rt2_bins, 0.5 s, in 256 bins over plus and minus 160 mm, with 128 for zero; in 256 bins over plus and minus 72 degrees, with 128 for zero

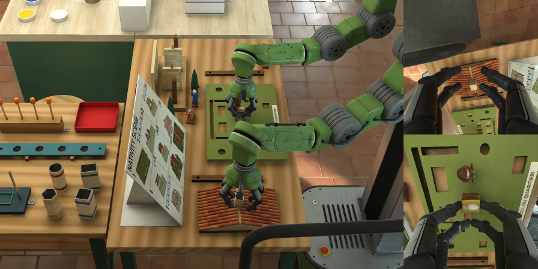R 518 -63 69, 0 1 -100, -100 1 0, 27, tips 19 -21 146, 18 22 146, -18 7 141, -18 -6 141. L 556 432 196, 0 0 -100, 98 -22 0, 35, tips 18 26 146, 18 -25 146, -18 -25 146, -18 25 146. Base. Camera 680 1337 1383, -1 -70 -71, -100 1 1

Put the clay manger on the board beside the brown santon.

0 129 129 121 129 127 127 230 128 128 128 128 128 128 128 128 128 128 128 128 128 128 128 128 128 128 183 128 128 128 128 128 128 128 128 128 128 128 128 128 128 128
